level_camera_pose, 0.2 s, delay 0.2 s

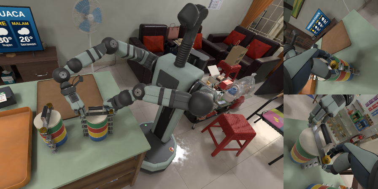R -220 598 469, 0 100 1, 70 1 -72, 28, tips 12 19 104, 20 60 105, 5 60 105, -9 35 50. L -72 599 501, 0 100 1, 81 1 -58, 30, tips 13 -18 105, 20 -61 106, 5 -61 105, -8 -35 50. Base. Camera 810, 10 67 73, 99 -15 0
R445650367500600501570501428028t500500500i500500500m500500500r500500500 L482650375500600501581501442030t500500500i500500500m500500500r500500500 B500500500

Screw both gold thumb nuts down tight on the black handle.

R445650368500600501576500435029r500499505 L482649375500600501586501448030t499500500r500501505
